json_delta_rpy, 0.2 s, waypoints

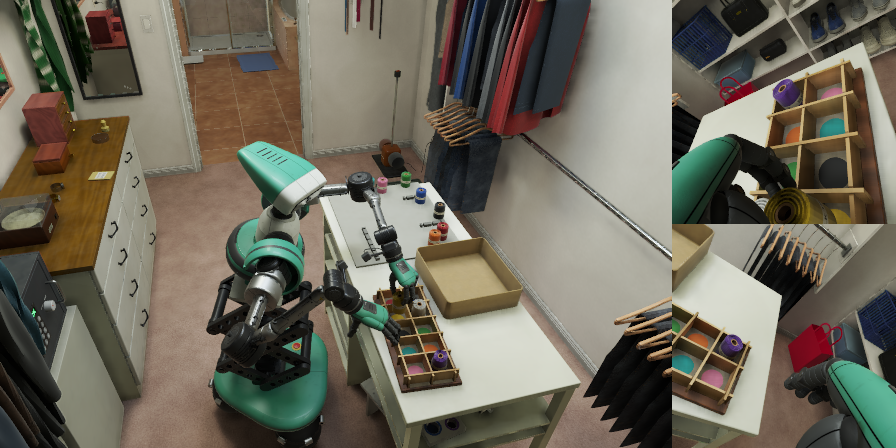R 378 -491 284, 0 0 -100, 100 0 0, 96, tips 15 -12 123, 21 106 124, 4 106 125, -13 107 122, -28 104 102. L 490 -198 128, 0 0 -100, -64 77 0, 36, tips 15 -19 125, 24 -71 125, 6 -71 125, -10 -40 65, -21 -39 59. Base. Camera 292 -1344 1293, -1 80 -60, 100 2 0

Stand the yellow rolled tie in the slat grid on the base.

{"right": {"position": {"x": 0.1, "y": -0.1, "z": -0.4}}, "left": {"position": {"x": 1.0, "y": -1.0, "z": -5.3}, "grip": 0.35, "thumb": {"thumb_x": 0.3, "thumb_y": -2.4, "thumb_z": -0.9}, "index": {"index_x": -0.1, "index_y": 0.5, "index_z": -0.2}, "middle": {"middle_x": 0.0, "middle_y": 0.7, "middle_z": -0.4}, "ring": {"ring_x": -0.1, "ring_y": -0.5, "ring_z": -0.5}, "little": {"little_x": 0.3, "little_y": 0.0, "little_z": -0.3}}, "base": {"forward": 0.0, "left": 0.4, "turn_left": 0.0}}
